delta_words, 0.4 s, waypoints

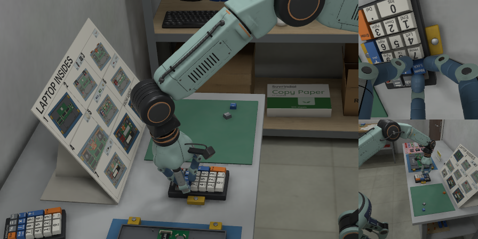R -63 917 1016, 19 97 13, -80 23 -56, 16, tips 0 -16 146, 14 8 147, -14 7 146. Base. Camera 960, -5 59 81, 100 8 0

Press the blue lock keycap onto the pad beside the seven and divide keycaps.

R right 0 open 6t500497500i503501500m497501500 B500500500
